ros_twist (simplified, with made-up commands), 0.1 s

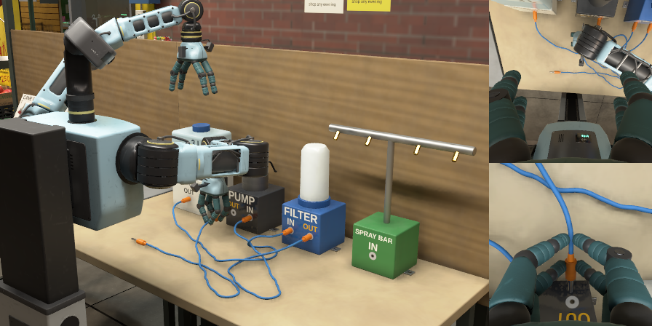R 489 -32 58, -6 1 -100, 8 100 0, 2, tips 19 -8 132, 19 10 132, -19 12 129, -19 -12 129. L 468 17 456, 0 0 -100, 0 -100 0, 112, tips 19 66 131, 19 -66 131, -19 -66 131, -19 66 131. Base. Camera -870 -1208 735, 76 59 -27, 61 -79 -1

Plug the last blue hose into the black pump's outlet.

right_twist: {linear: {x: 0.000, y: 0.000, z: 0.000}, angular: {x: 0.00, y: 0.00, z: 0.00}}
right_gripper: {position: 0.000}
right_thumb: {thumb_x: 0.000, thumb_y: 0.000, thumb_z: 0.000}
right_index: {index_x: 0.000, index_y: 0.000, index_z: 0.000}
right_middle: {middle_x: 0.000, middle_y: 0.000, middle_z: 0.000}
right_ring: {ring_x: 0.000, ring_y: 0.000, ring_z: 0.000}
left_twist: {linear: {x: 0.000, y: 0.000, z: 0.000}, angular: {x: 0.00, y: 0.00, z: 0.00}}
left_gripper: {position: 0.112}
left_thumb: {thumb_x: 0.000, thumb_y: 0.000, thumb_z: 0.000}
left_index: {index_x: 0.000, index_y: 0.000, index_z: 0.000}
left_middle: {middle_x: 0.000, middle_y: 0.000, middle_z: 0.000}
left_ring: {ring_x: 0.000, ring_y: 0.000, ring_z: 0.000}
cmd_vel: {linear: {x: 0.000, y: 0.000}, angular: {z: 0.00}}
